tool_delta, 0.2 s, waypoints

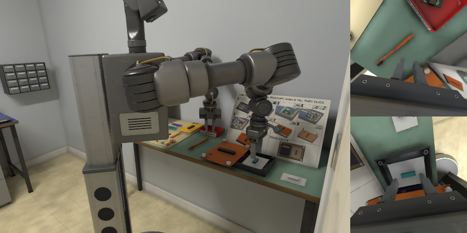R 333 438 832, 0 100 0, -64 0 -76, 56. L 170 417 1064, 0 100 0, 100 0 -8, 24. Base. Camera 1299, -1 30 95, 100 4 0

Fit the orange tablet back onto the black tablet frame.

R516493492500500478496 L484507501500500488503 B500500500
